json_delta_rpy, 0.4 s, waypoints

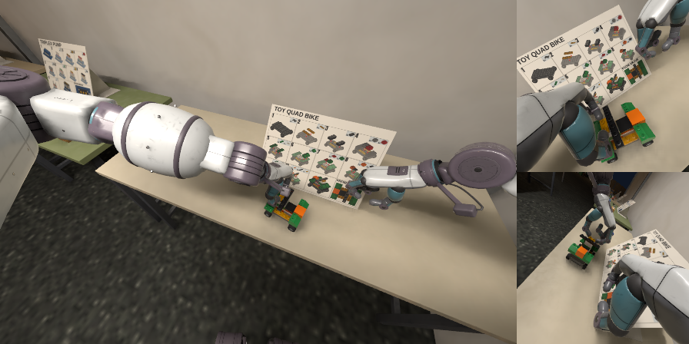R 529 -293 128, 1 0 -100, 46 89 0, 11, tips 24 36 133, 26 80 135, 8 55 93. L 533 -31 102, -12 -11 -99, -89 45 6, 13, tips 24 -34 134, 26 -79 135, 9 -55 79. Base. Head 6 51. Camera 218 8 605, 63 7 -77, 11 -99 0

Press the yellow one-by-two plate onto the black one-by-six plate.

{"right": {"position": {"x": 0.1, "y": -0.3, "z": 0.3}, "rotation": {"roll": 0.1, "pitch": -0.1, "yaw": 0.0}, "grip": 0.10, "thumb": {"thumb_x": -0.2, "thumb_y": -0.3, "thumb_z": 0.4}, "index": {"index_x": 1.2, "index_y": 0.0, "index_z": 0.0}, "middle": {"middle_x": 0.4, "middle_y": 0.1, "middle_z": -0.3}}, "left": {"position": {"x": 0.8, "y": -0.1, "z": -3.1}, "rotation": {"roll": -1.5, "pitch": -2.5, "yaw": 0.1}, "grip": 0.00, "thumb": {"thumb_x": 1.2, "thumb_y": -15.0, "thumb_z": -6.2}, "index": {"index_x": 2.3, "index_y": 13.9, "index_z": -6.8}, "middle": {"middle_x": 0.0, "middle_y": -0.4, "middle_z": 0.6}}, "base": {"forward": 0.0, "left": 0.1, "turn_left": 0.0}, "head": {"pan": -0.4, "tilt": 0.0}}
